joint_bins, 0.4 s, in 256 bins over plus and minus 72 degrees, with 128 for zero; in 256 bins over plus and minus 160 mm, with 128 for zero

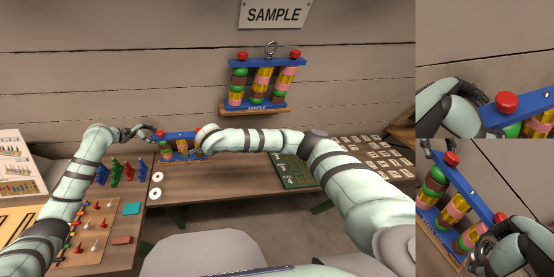R joints 64 34 -66 115 66 -109 116, 446 -21 178, 5 1 -100, 99 11 5, 18, tips 12 21 105, 20 52 105, 5 51 105. L joints 26 34 -9 96 81 -73 54, 536 185 179, 0 -70 -72, -100 0 0, 46, tips 13 -10 105, 18 -69 105, 4 -69 105. Torso joints 353. Base. Head -6 46. Camera 90 -7 633, 67 -7 -74, -10 -99 0

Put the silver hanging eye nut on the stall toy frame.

142 107 130 102 144 107 152 10 128 128 128 128 128 128 128 128 128 128 128 128 128 128 128 128 147 128 128 128 128 128 128 128 128 128 128 128 128 128 128 128
